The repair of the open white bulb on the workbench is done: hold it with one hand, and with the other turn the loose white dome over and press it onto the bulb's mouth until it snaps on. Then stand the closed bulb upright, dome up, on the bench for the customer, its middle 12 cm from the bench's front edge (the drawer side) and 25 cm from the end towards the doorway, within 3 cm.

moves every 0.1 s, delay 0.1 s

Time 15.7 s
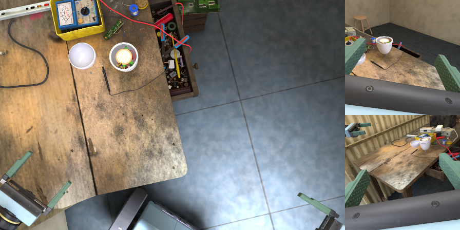C584 R565683208416507554554497584110e585714118 L421686237562507578576517438110e388707123

hold
R500497500 L500497500
R500490500e500491500 L500490500e500491500
R500482500e500482500 L500482500e500482500
R500477500e500478500 L500477500e500477500
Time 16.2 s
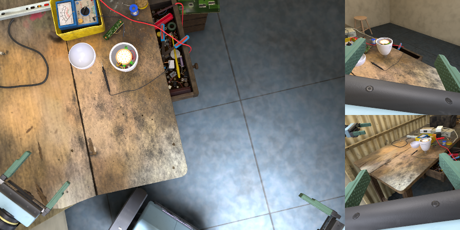C584 R565679208416507554554497584110e585713119 L421682237562507578576517438110e388705123

R500478500e500478500 L500478500e499478500
R500481500e500480500 L500481500e501480500
R500488500e499485499 L500488500e503486499
hold
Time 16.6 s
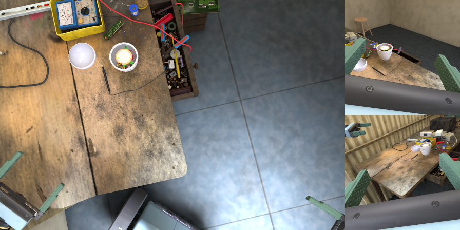C584 R565670208416507554554497584110e585703119 L421673237562507578576517438110e388696123

hold
hold
hold
hold
L499512519494496501500
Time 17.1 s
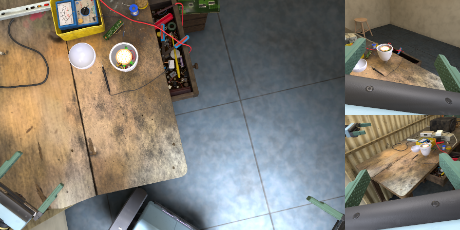C584 R565670208416507554554497584110e585702118 L421673237562507578576517438110e388694123

L497526538488492502500
L497531546486490503500e476501541
L497531545486490503500e493517547
L496530545486490503500e502522550
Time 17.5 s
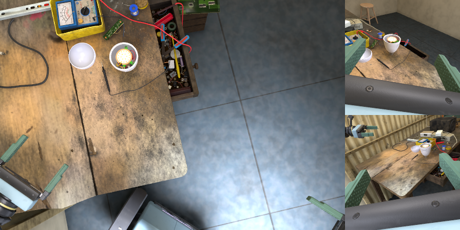C584 R565670208416507554554497584110e585702118 L421682250555519582581511443110e379693134

L495531545486490503500e514527552
L495531545486489504500e529533554
L497531544486489504500e538532556
L497530544485490503500e542526556
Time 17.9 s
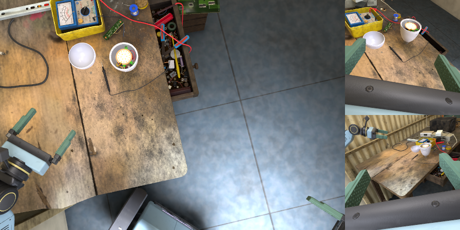C584 R565670208416507554554497584110e585702118 L419695269541538583589505454110e385705156

L497530544485490503500e545520556
L497530543486490503500e547513555
L497531542486490503500e548506553
L497530543486490503500e549498553
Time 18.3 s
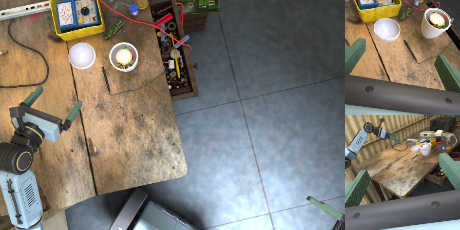C584 R565670208416507554554497584110e585702118 L417708288527556578594500467110e404713180

L498530543486490503500e548491552
L498530542486490503500e545483551
L498529540486490504500e540476550
L498525536487491503500e533472545
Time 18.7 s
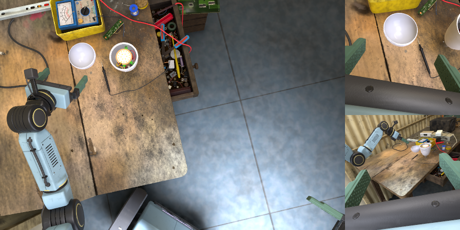C584 R565670208416507554554497584110e585701118 L416721307514572568598498482110e424710202

L499521529490493502500e524473537
L500512516495496502500e513483520
L500504505
hold
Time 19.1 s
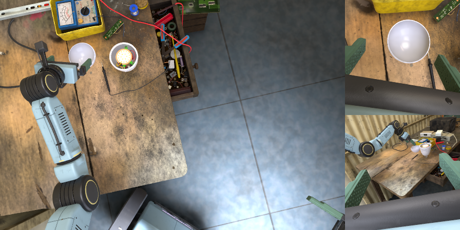C584 R565670208416507554554497584110e585702118 L415729319505582557600500492110e434699217

L500501500500500500500
hold
L501502501
L508515507
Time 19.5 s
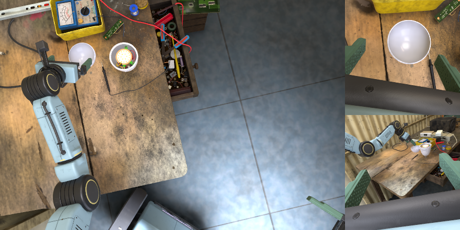C584 R565670208416507554554497584110e585701118 L415730319505582557600500492110e434699217

L515528514
L512531517
L505525516
L501518513
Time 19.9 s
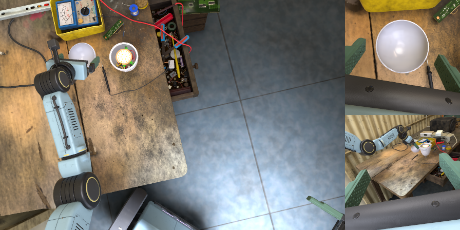C584 R565670208416507554554497584110e585701118 L420739324504582557600500492110e435696220

L500513509500500500489
L500508505
L500503502
L500500501
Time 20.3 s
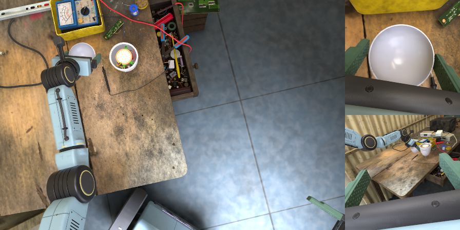C584 R565670208416507554554497584110e585701118 L420745328505582557600500492099e433692224

hold
hold
L500500500500500500460
L500500500500500500460
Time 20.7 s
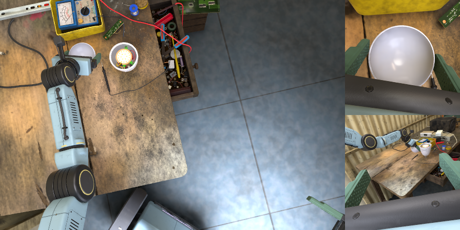C584 R565670208416507554554497584110e585701118 L420745329505582557600500492098e433691225

L500501500500500500460
L500501500500500500490
L500501500500500500490
L500501500500500500490
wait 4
L500479494501502500500
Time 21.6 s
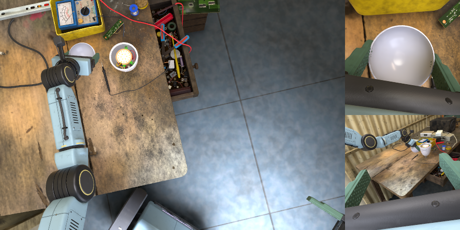C584 R565670208416507554554497584110e585701118 L420745329505582557600500492086e433691225

R498501502 L500457487501505499500
R487507508501501500500 L501446483502507499500
R475514517503502499500 L504448481502507499500e502511490
R468518522503502499500 L513454477502508498500
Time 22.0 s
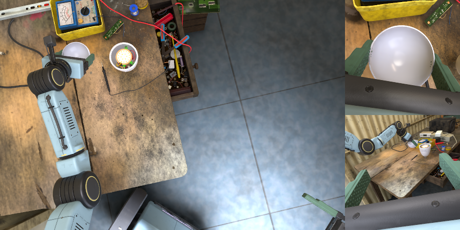C584 R561672210416506554554496584110e583702119 L420728323509580559599500485086e435696220

R468518522503503499500 L523460473503509498500
R470518521503503499500 L533471470503510499500
R469518521503502499500 L540482468503511499500
R469519522503502499500 L544489467503511498500e519517475
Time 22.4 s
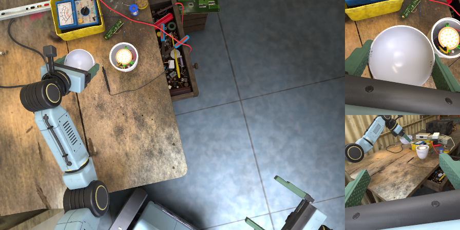C584 R547680220418505558557491582110e575707122 L431713311518578560596499472086e440702214

R469519522502503499500 L546492467503510498500e519516473
R469518521502503499500 L546493466503510498500e520514473
R469518521503503499500 L546494466503510498500e520512473
R469518522503503499500 L546494467503510498500e519510473
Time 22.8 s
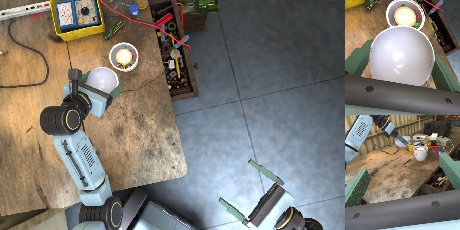C584 R534688229421504561560487579110e565710127 L450710296529574561591498458086e448709203

R469518522503503499500 L546494467503510499500e519508473
R469518521503502499500 L546494467503510499500e519507473
R469519521503502499500 L546494466503510498500e518505473
R469518521503503498500 L545493466503510498500e517504472
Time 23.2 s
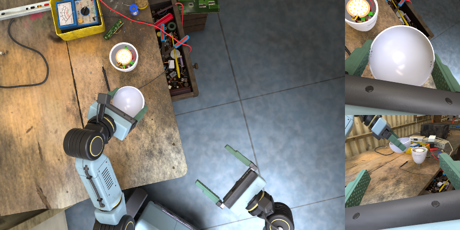C584 R520696239423501563562482576110e555712131 L470708282539571559584499446086e457713191

R470518521502503498500 L544494467503509498500e516502473
R473516519502502499500 L539495471502508498500e513501476
R478513516502502500500 L532496477502507499500e504502483
R486508509 L519497486e498503492
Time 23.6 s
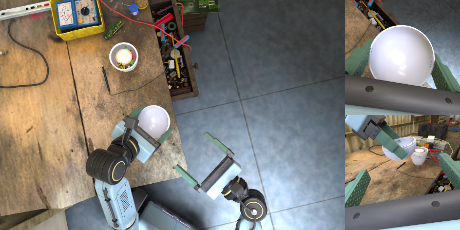C584 R508703248425500566564478573110e545711137 L488705268548567556576500435086e463714179

L506499495500502500500e498502498
hold
hold
hold
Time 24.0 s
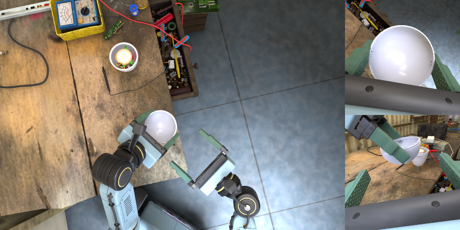C584 R505704249425500567565478573110e543710138 L491705266550567555574500433086e463715177

hold
Re506499500
Re520498500
Re530495500
R501499500e532492501
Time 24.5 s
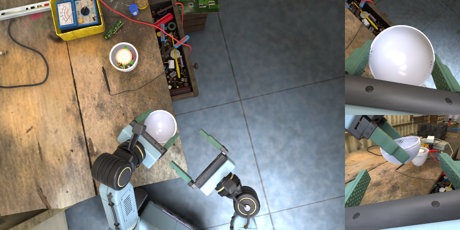C584 R505704249426500567565478573110e546710138 L491705266550567555574500433086e463715177

Re531490503
R500500500e529489504
Re527488504
Re524486505 L500500500
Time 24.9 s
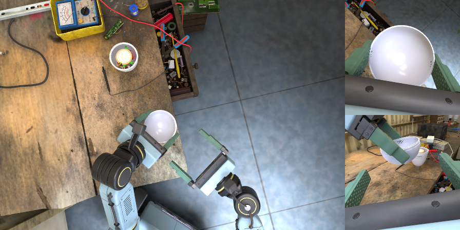C584 R505704249426500567565478573110e560706139 L491705266550567555574500433086e463715177

R500500500e521486506
R487501510e503489514
R469503523e477492525
R461501529
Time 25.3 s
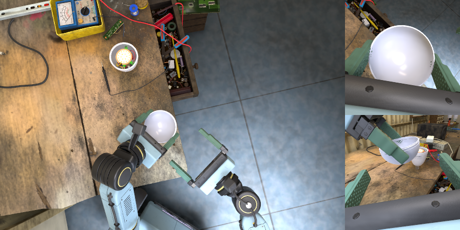C584 R504704251426500567565478573110e567701143 L491705266549567555574500433086e463715177

R466501527
R476500522
R482500516500501499489
R489500510
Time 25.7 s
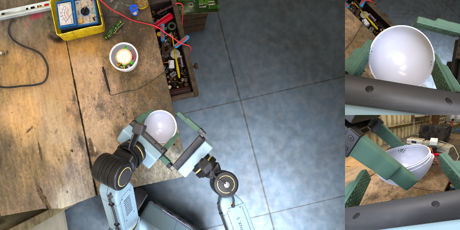C584 R489705262425499566565478573110e552697154 L491705266549567555574500433086e463715177

R496500504
R500500501
hold
R500500500500500500460
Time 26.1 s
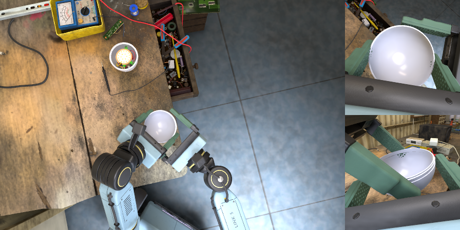C584 R486705265426500567565478572099e548695157 L491705266550567555574500433086e463715177

R499500500500500500460
R499500500500499500460
R499500500500500500490
R499500500500500500490
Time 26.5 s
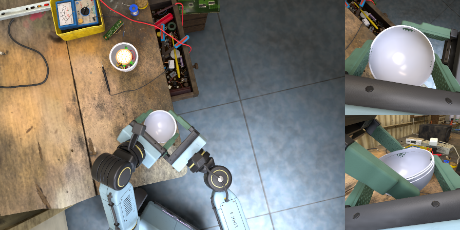C584 R486705265426500567565478572084e548695157 L491705266549567555575500433086e463715177

R499500500500500500490
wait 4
L501500500500500499517
hold
R500500500
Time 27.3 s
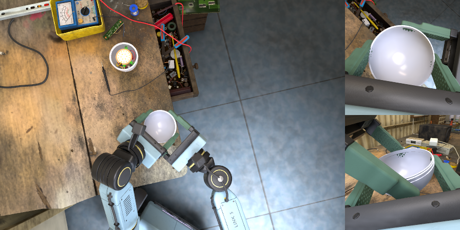C584 R486705265426500567565478572084e548695157 L491705266550567555574500433090e463715177

hold
L496496496
L487483486
L476473483501500499500
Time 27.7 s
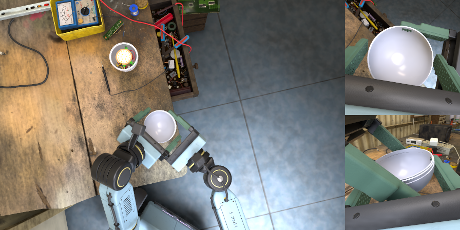C584 R486705265426500567565478572084e548695157 L490704265550567555574500433103e463715177

L468474496504501497500
L465481514506503494507
L465490528507504492500e479500523
L467497535508504491500e477500522
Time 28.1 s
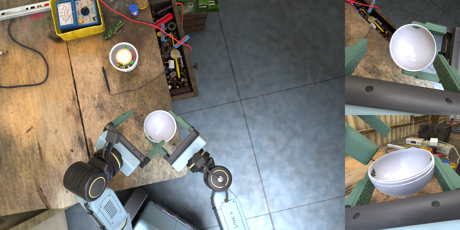C584 R486705265426500567565478572084e548695157 L478694264554561557573500432110e460715182

L468503537508503491500e478500518
L469509536508503491500e480499515
L471518534508503492500
L473526531507502493500
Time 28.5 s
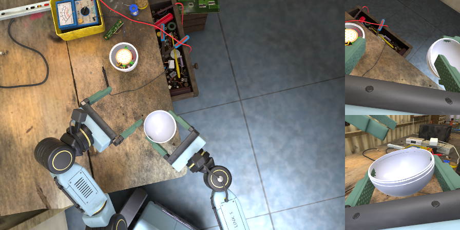C584 R486705265426500567565478572084e548695157 L464695279565547560569498427110e450714190

L475532527506502494500
L477535525506502494500
L478536525506502494500
L478536525506502494500
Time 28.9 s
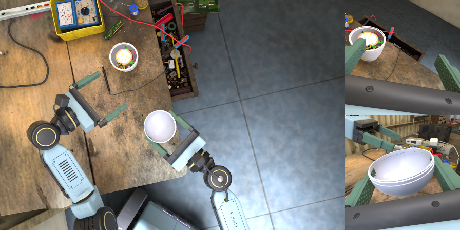C584 R486705265426500567565478572084e548695157 L453708292572534561565499424110e443714194

L478536525506502495500
L478535524505501495500
L481530521504501495500
L486523515503501497500
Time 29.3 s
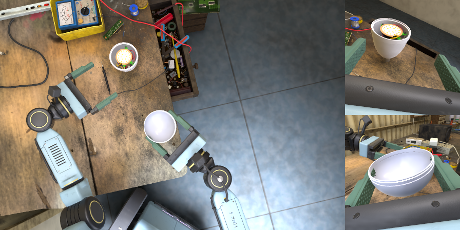C584 R486705265426500567565478572084e548695157 L444723303576522561563500422110e434711201

L493512508502500499500
hold
hold
hold
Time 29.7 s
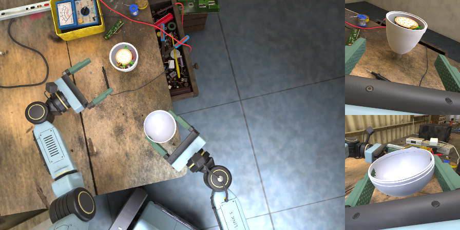C584 R486705265426500567565478572084e548695157 L440729307577517561562500421110e429707207

hold
L515502510
L530504521
L536506526
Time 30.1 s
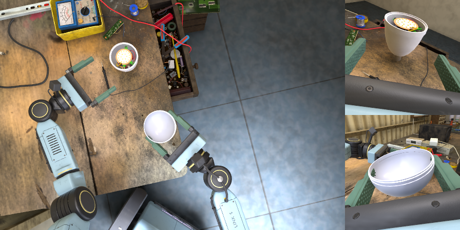C584 R486705265426500567565478572084e548695157 L444729310577517561562500421110e430707208

L532507524
L526505520
L521504516
L516504512
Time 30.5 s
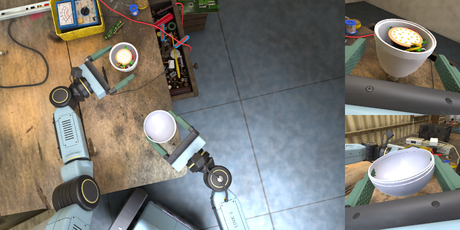C584 R486705265426500567565478572084e548695157 L457732319577517561562500421110e434700217

L511503509500500500486
L507502505
hold
L500500501
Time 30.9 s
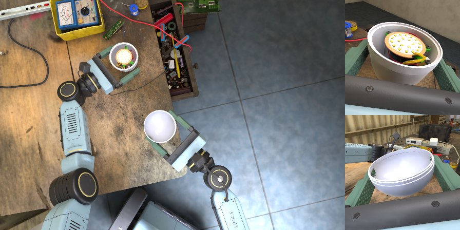C584 R486705265426500567565478572084e548695157 L462733323577517561562500421096e434695222

L500500501500500500460
L500500501500500500460
L500500500499500500460
L500500500500500500490
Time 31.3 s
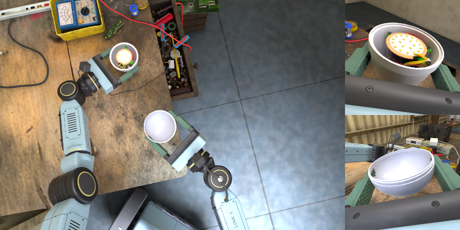C584 R486705265426500567565478572084e548695157 L462733323577517561562500421084e433694222

L500500500500500500490
L500500500500500500490
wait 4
R500500500485500514500
R500500500469500528500 L501499499
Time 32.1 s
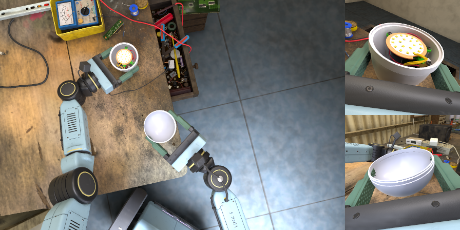C584 R486705265426500567565478572084e548695157 L462733323577517561562500421084e434694222

R500500500463500533500 L502489496
R500500500463500533500 L505479492500501500500
R501500499463500533500 L509476485500503500500
R500500500463500533500 L512480479500505500500
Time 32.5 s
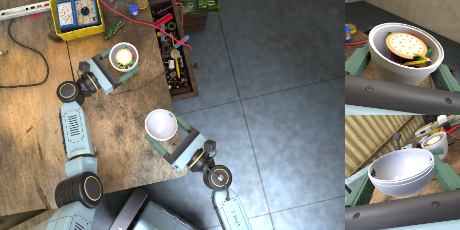C584 R486705265426500567560544567084e550693158 L462728321578518560561500421084e437699218

R500500500463500533500 L514488474500508499500
R500500500463501533500 L516495471501511499500
R501501500463501533500 L517500470501512499500
R500500500464500533500 L517500469500512499500
